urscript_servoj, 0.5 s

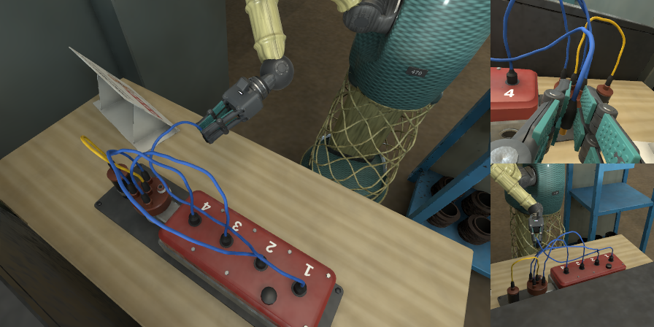R joints 158 49 2 128 23 64 130, 733 -514 1083, 82 -49 -31, -53 -85 -5, 15. Torso joints 602. Camera 1123 -275 1566, -55 -20 -81, -35 94 1
servoj([2.7573, 0.8479, 0.0426, 2.2297, 0.3964, 1.1105, 2.2722])
rq_move(220)
set_torso([0.602])

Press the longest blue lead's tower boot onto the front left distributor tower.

servoj([2.4690, 0.8952, 0.1291, 1.9573, -0.0618, 1.0958, 2.4041])
rq_move(236)
